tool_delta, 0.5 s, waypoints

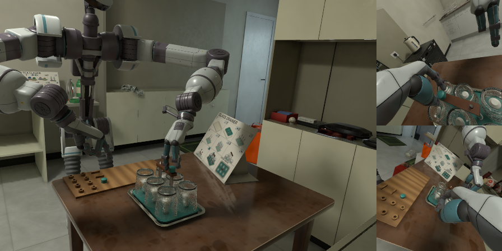R -325 378 891, 0 100 -1, 84 1 54, 0, tips 44 96 117, 40 136 150, 7 50 80. L -31 390 942, 0 100 -5, 21 5 98, 0, tips 4 -45 153, 40 -74 155, 9 -56 86. Base. Camera 572, 2 24 97, 100 -7 0

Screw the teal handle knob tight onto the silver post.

R500500500t500500500i500500500m500500500 L500500500500500500515t520510500i482491500m500500500 B500500500
